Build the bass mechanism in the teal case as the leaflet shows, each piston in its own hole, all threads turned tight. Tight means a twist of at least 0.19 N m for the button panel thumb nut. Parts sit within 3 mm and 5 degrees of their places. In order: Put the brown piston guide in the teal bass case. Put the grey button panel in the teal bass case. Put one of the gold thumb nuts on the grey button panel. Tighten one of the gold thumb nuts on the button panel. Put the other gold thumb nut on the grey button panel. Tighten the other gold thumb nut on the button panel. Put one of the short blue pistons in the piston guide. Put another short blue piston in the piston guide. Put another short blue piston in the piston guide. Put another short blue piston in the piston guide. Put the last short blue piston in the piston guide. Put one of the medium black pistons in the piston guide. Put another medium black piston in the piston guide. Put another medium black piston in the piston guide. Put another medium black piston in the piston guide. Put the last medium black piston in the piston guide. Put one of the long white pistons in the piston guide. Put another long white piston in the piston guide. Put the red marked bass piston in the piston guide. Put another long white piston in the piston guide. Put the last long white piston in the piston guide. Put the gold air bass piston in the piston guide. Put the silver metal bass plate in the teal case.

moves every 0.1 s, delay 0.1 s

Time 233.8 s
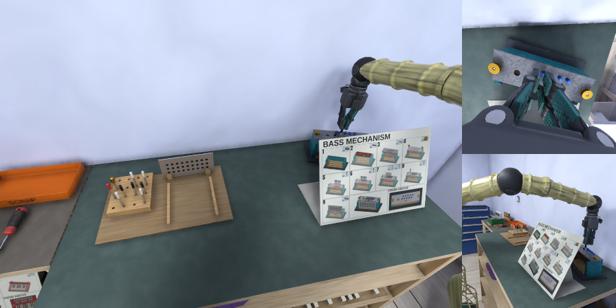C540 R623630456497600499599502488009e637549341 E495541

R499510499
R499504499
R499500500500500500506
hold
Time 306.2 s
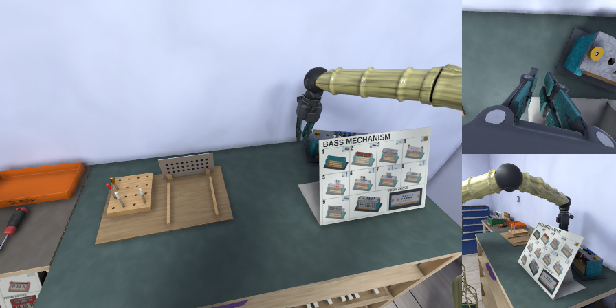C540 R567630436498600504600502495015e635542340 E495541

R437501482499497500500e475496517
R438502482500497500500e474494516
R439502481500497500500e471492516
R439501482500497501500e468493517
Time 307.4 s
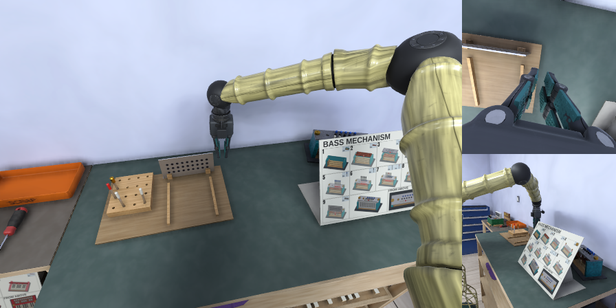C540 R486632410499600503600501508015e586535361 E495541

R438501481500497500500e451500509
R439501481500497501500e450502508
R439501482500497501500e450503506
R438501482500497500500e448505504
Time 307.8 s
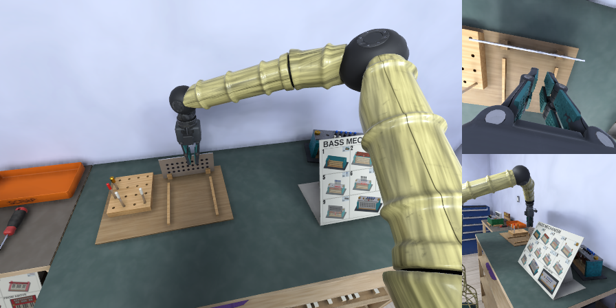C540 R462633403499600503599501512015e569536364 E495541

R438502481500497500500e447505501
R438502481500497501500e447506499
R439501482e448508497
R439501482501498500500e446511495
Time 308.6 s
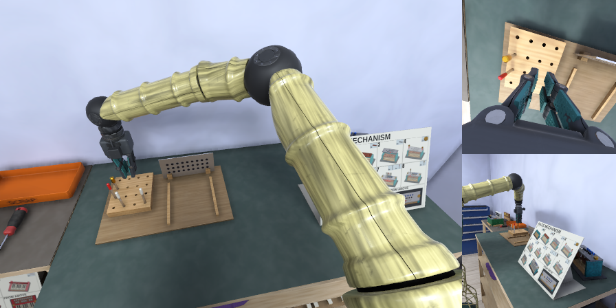C540 R409634386499600501598500520015e521543360 E495541

R468500490500499501500
R481500495
R493499499
hold
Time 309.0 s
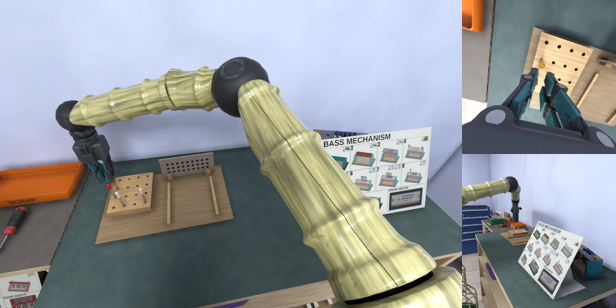C540 R393635381499600501598501522015e507546356 E495541

hold
R500500500
hold
R501501500
hold
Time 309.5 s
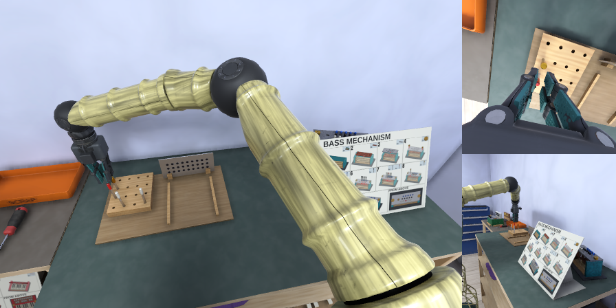C540 R393635381499600502598501522015e507546356 E495541

hold
hold
R500502500
R500505500
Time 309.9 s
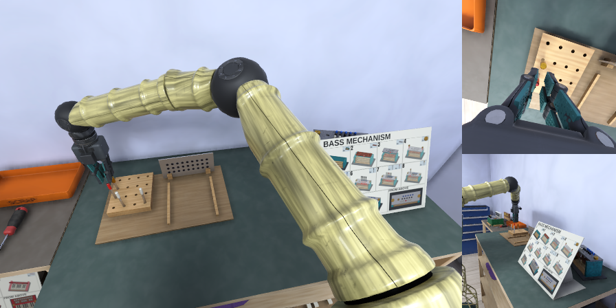C540 R393635381499600502598501522015e507546356 E495541

R499508500501499500500
R499510500
R500509500
R500506500
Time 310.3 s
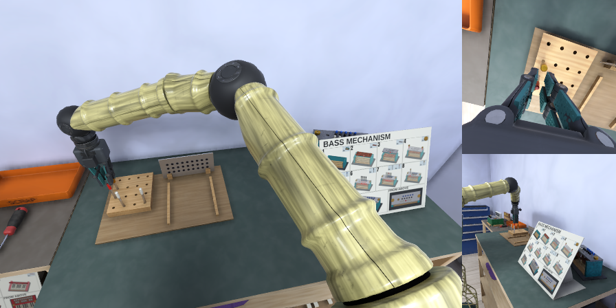C540 R393639382499600503597501522015e506548356 E495541

R500503500
hold
R500500499500500500493
Re501504502
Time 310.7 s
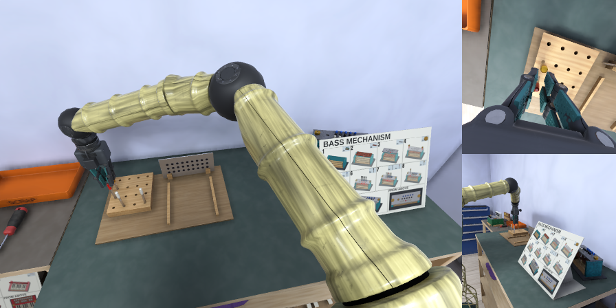C540 R393640382499600503597501522009e506548356 E495541

hold
hold
hold
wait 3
R500494500
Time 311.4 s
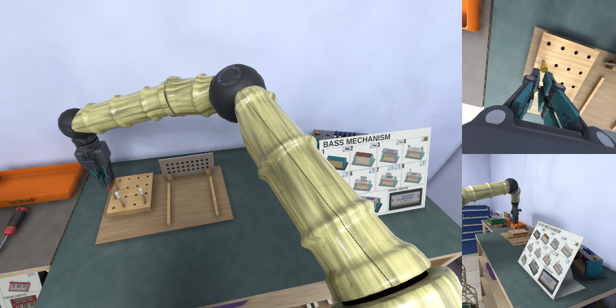C540 R393640382499600503597501522009e506550356 E495541

R500486500
R502474501
R505466501e508483499
R515464505500501500500e517481502
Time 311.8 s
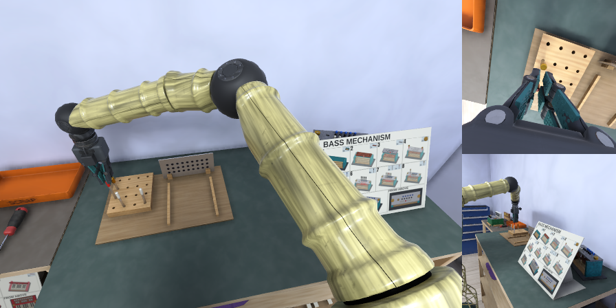C540 R393634382499600502597501522009e507546356 E495541

R527471508e527481505
R539480512500502500500e537482508
R547490514e544486509
R551495515499502500500e546489509
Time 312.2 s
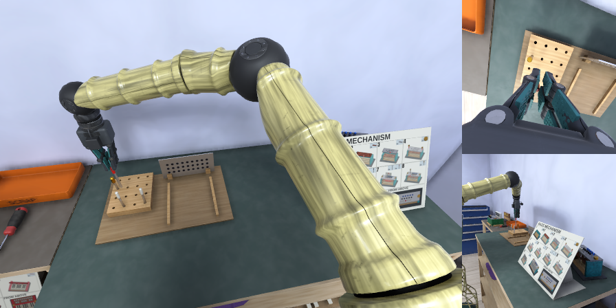C540 R407621386498600503598501520009e524536359 E495541

R552497514499502500500e547491508
R552497515500503499500e547490505
R552497515e545493504
R551497515500502500500e546494502
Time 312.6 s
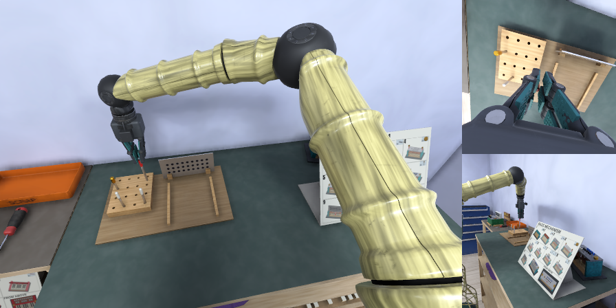C540 R426620391498600503598501517009e540532361 E495541

R551498514500502500500e546494500
R552497514500503500500e545496499
R551497514e543497498
R551497515499502499500e542497496
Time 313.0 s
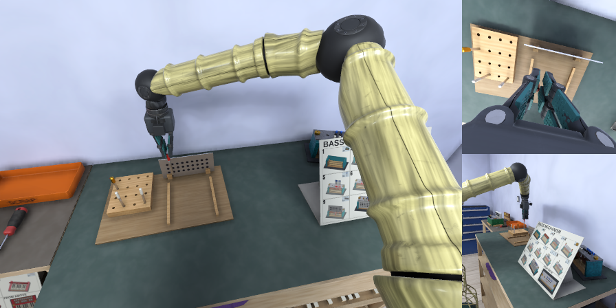C540 R449618398498600504599502514009e561530362 E495541

R551497515499502499500e542499495
R551497514500502500500e542499493
R551497514500502500500e540499492
R551497514500503499500e540500491
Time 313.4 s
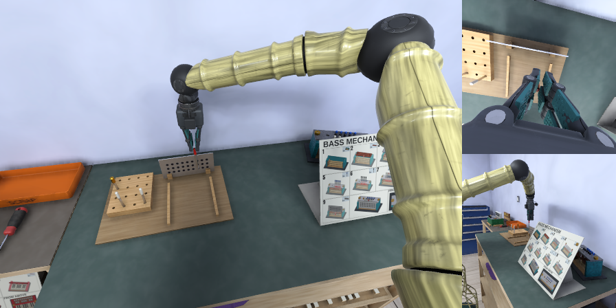C540 R474617406498600504599502511009e585529359 E495541

R550497514e540500489
R550497514500502500500e538501488
R551496515500503500500e538502487
R551496514e536503487
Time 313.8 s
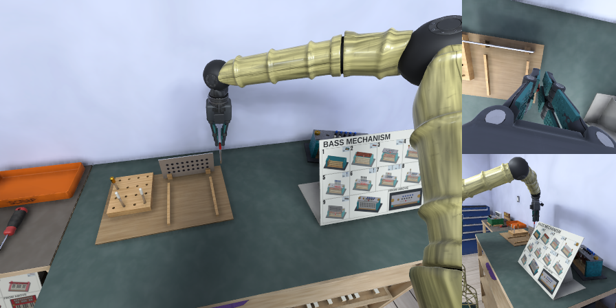C540 R494616412498600504600502508009e598529355 E495541

R550497514500502500500e534502486
R550497514500502500500e533504486
R551497514500502499500e532505485
R551497514500503499500e530505485
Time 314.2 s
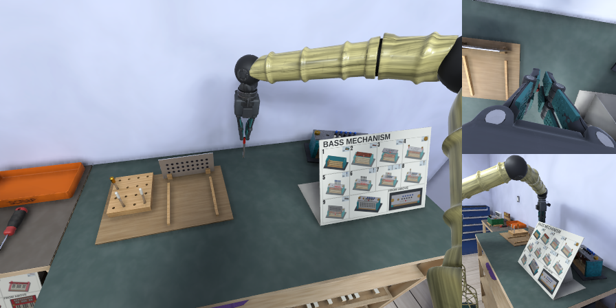C540 R519614419497600504600503504009e617532348 E495541

R551497514e529506485
R550496514501502500500e527505485
R550497514501502500500e525505485
R550497514500502500500e524506485
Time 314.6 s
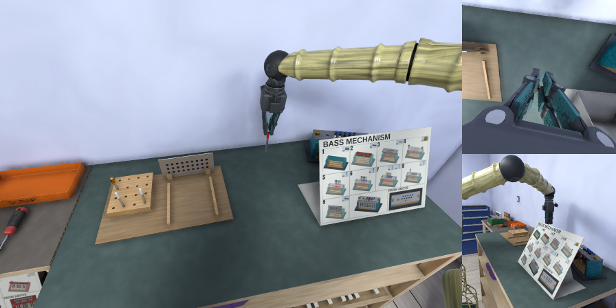C540 R539613425497600505600503501009e627533343 E495541

R551497514500503500500e522507486
R550497514e520507487
R551496514500502499500e518506487
R550496514500502499500e516505488
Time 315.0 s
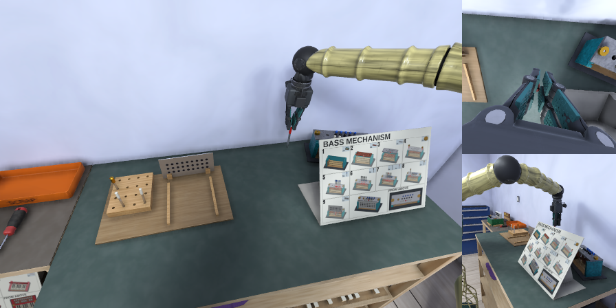C540 R564612433497600505600503497009e639537335 E495541

R550497514501502500500e515505489
R550497514501503500500e514507490
R550497513e512507492
R550497514500502500500e510507493
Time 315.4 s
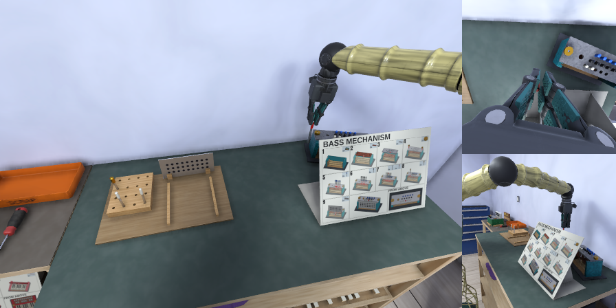C540 R587610440497600506600504494009e645540331 E495541

R550497514500502500500e508506494
R550496514501503499500e506505496
R549496513e505505497
R545496512501502500500e504506498
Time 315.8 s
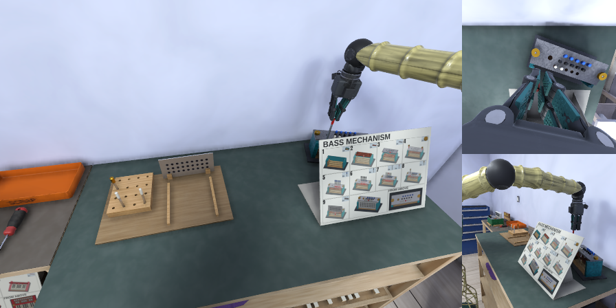C540 R609609446497600506599504490009e648543329 E495541

R538496511500502500500e501505500
R527497508
R516499505
R506499502
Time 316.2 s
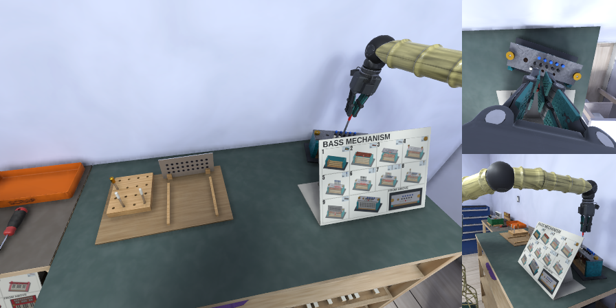C540 R624608450496600506599504488009e648545329 E495541

R501498501501501499500
hold
hold
hold
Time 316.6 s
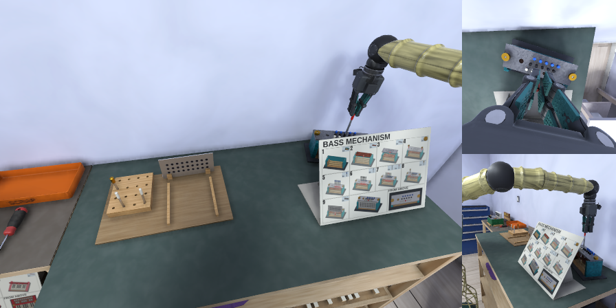C540 R626608451497600506599504488009e648545330 E495541

hold
R498499499
R498498499
hold
hold
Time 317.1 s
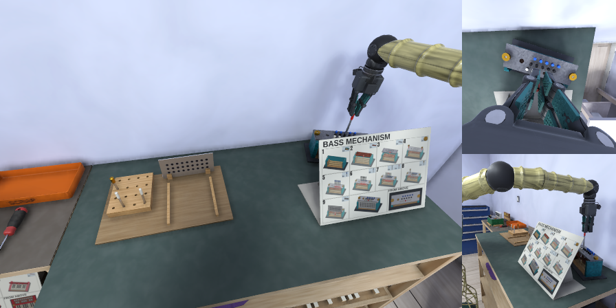C540 R625608451497600506599503488009e648544329 E495541

hold
R499504499
R499509499
R499516500
R499520501
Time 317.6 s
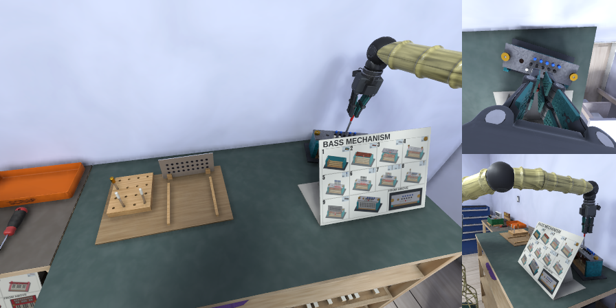C540 R625610451497600506599503488009e648545330 E495541

R499524500
R500525499e503512500
R500526499e503513500
R499525499e502512501
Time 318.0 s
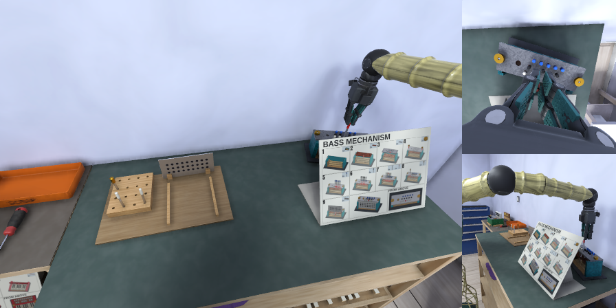C540 R625622451497600506599503488009e649550331 E495541

R499525500
R499522500
R499517499
R499511499
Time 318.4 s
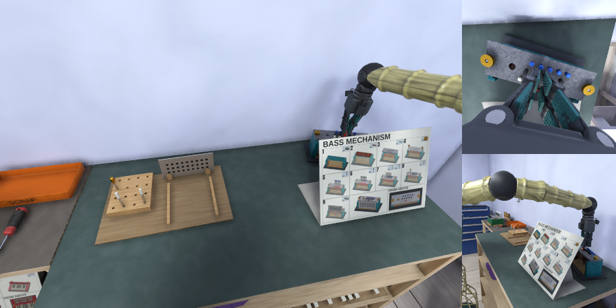C540 R625632451497600506599504488009e649554332 E495541

hold
R499501500501499500506
hold
hold
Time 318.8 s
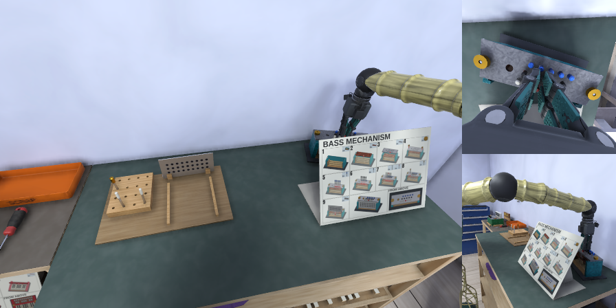C540 R625635451497600507599504489015e649554332 E495541

hold
hold
hold
hold
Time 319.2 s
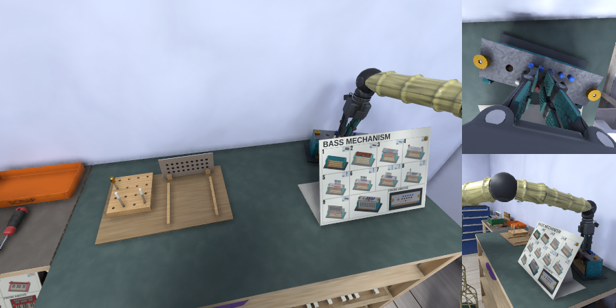C540 R625635451497600507599504489015e649554332 E495541

hold
R496494498
R490489496
R478486492500499499500
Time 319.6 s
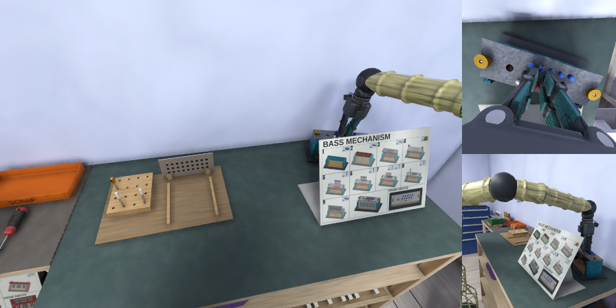C540 R624633451497600507599504489015e649553331 E495541

R465488488e501492497
R453493484499498500500e499493499
R445498481499497500500e497493501
R442501480499497500500e495492502
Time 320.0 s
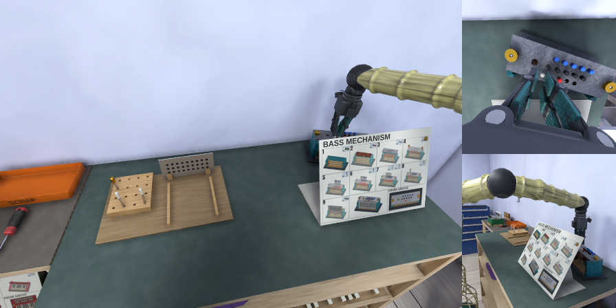C540 R611630446498600507599503490015e649550330 E495541

R441502479499497500500e492493506
R440501479499497500500e489492508
R440500479499497500500e487490509
R441501479499497500500e485491511
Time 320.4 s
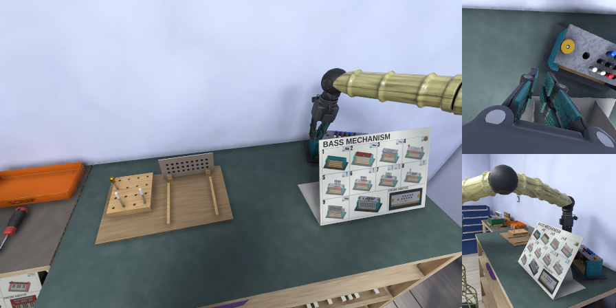C540 R585630437498600506600502495015e646546333 E495541

R441501480500497500500e483493513
R441502480500497500500e481493514
R440502479499497500500e478493516
R441501479499497500500e475493517
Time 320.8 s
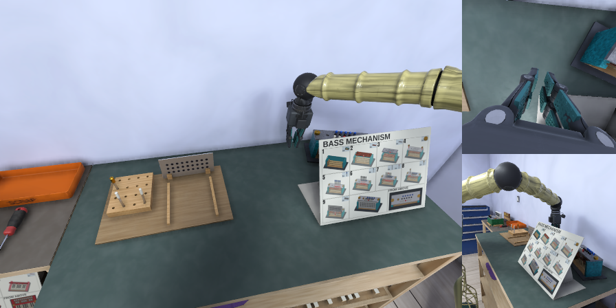C540 R560631427498600506600502499015e638543338 E495541

R441501479499497501500e473492517
R441501479499497501500e471493518
R441501479499497500500e468494519
R441501480500498500500e465495519
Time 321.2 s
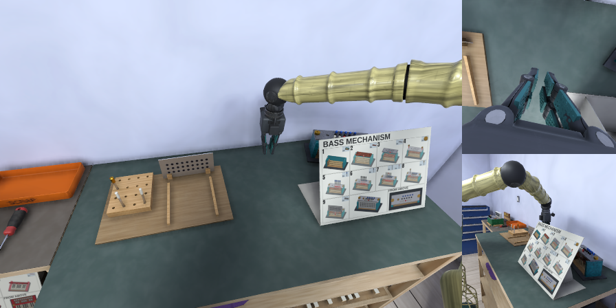C540 R531632416498600505600501504015e622539348 E495541

R441502480500498500500e464495518
R441501479500497500500e462496518
R441501479499497501500e460496517
R441501479499497501500e458497516
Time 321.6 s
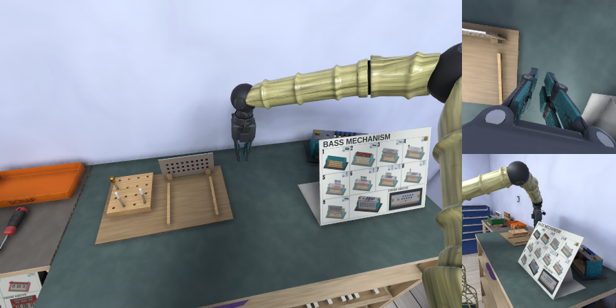C540 R505633407499600504600501508015e605536355 E495541

R441501480500497500500e456498515
R442501479500497500500e454499514
R441502479500497500500e453499512
R442501480500497501500e453499510
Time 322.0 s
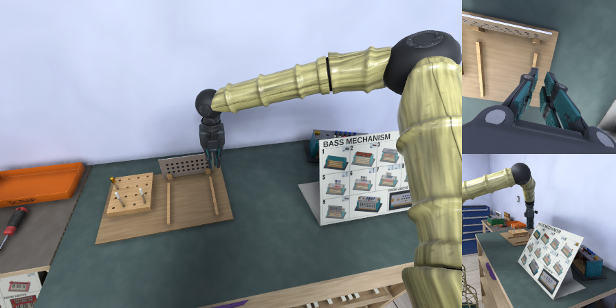C540 R479633397499600504599500513015e584535361 E495541

R441501479499497501500e451501509
R441501479499497500500e450502507
R441501479500497500500e449504505
R442501479500497500500e449505503
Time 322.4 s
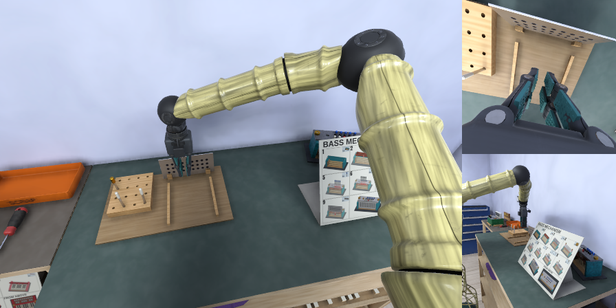C540 R457634389499600502599501517015e567536364 E495541

R444502480500497501500e450505501
R449501482500498501500e455505499
R457501484500498501500e461505498
R470501489e474504498
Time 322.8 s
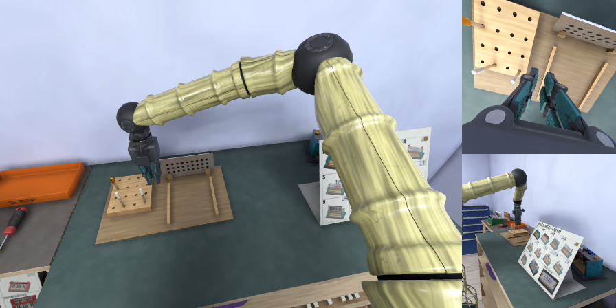C540 R431635379499600502598500521015e541538364 E495541

R482500494e485503499
R493499498
R499500499500499500500
hold
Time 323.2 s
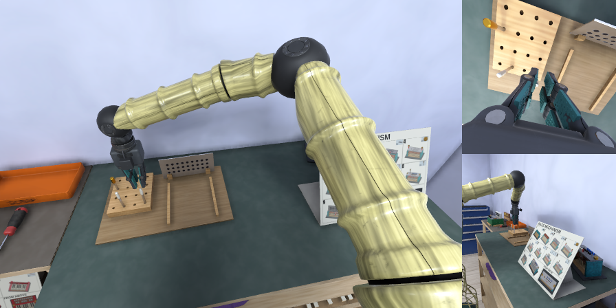C540 R424635377499600502598501522015e537539363 E495541

hold
hold
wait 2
R501500500
hold
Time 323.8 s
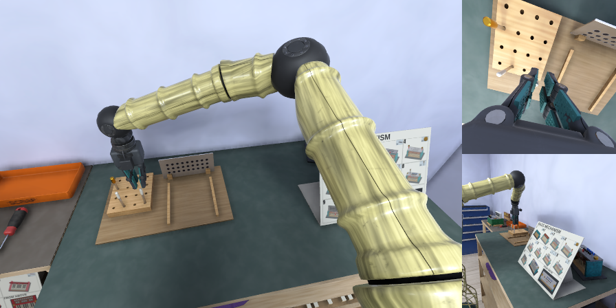C540 R424635376499600502597501523015e537539363 E495541

hold
hold
R499502500
R499505500
R498508499
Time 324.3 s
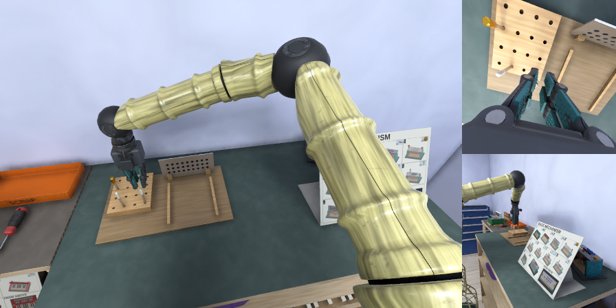C540 R424636377499600502597501523015e537539363 E495541

R498510499
R499509499
R500505500
R501502500
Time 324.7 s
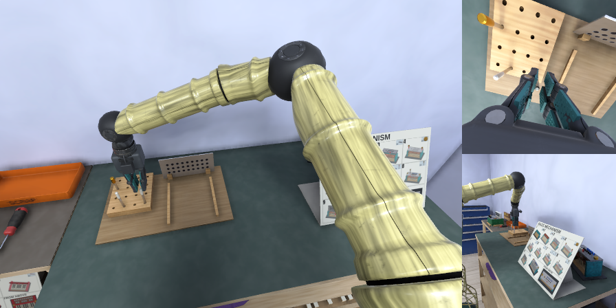C540 R423640376499600502597501523015e535541363 E495541

hold
R500500500
R500500500501500500493
R500500500e502503501
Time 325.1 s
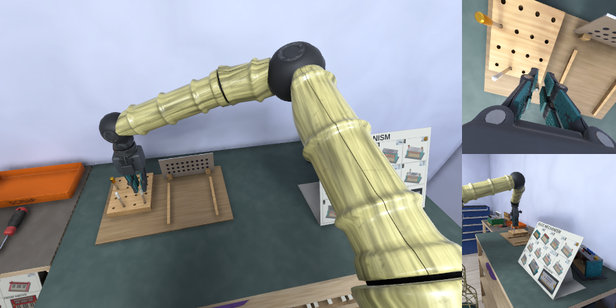C540 R423640376499600502597501522015e535541363 E495541

Re502504501
hold
hold
hold
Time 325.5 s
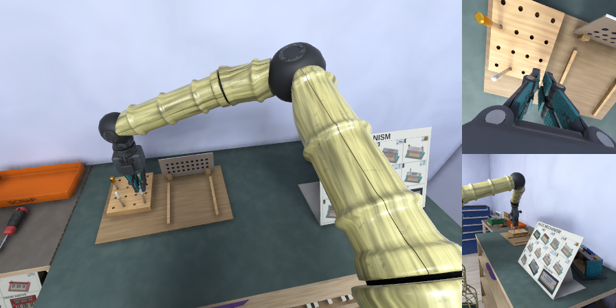C540 R423640376499600503597501523009e536541364 E495541

hold
hold
R500494500
R500486500
R501474500
